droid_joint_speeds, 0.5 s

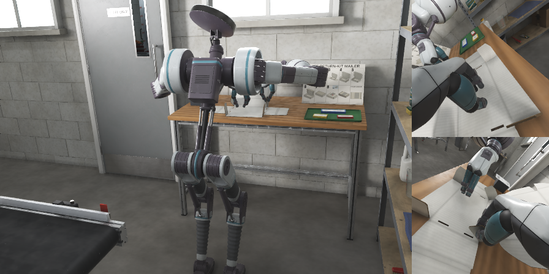R joints 105 39 -79 76 113 -68 -61, 816 -127 896, -1 4 -100, -1 100 4, 0, tips 21 47 152, 29 64 153, 6 65 154. L joints 90 40 -65 101 89 -64 -36, 707 33 878, 6 -4 -100, -8 100 -4, 28, tips 21 -33 153, 30 -82 155, 6 -82 154. Torso joints 414. Base. Camera -1723 -639 1519, 88 34 -33, 34 -94 -5

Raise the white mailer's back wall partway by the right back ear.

[0.00, 0.00, 0.00, 0.00, 0.00, 0.00, 0.00, 1.00, 0.000, 0.000, 0.000, 0.000, 0.000, 0.000, 0.000, 0.000, 0.000, -0.08, 0.29, 0.12, -0.09, 0.29, -0.10, -0.33, 0.76, 0.000, 0.000, 0.000, 0.000, 0.000, 0.000, 0.000, 0.000, 0.000, -0.001, 0.000, 0.000, 0.000]
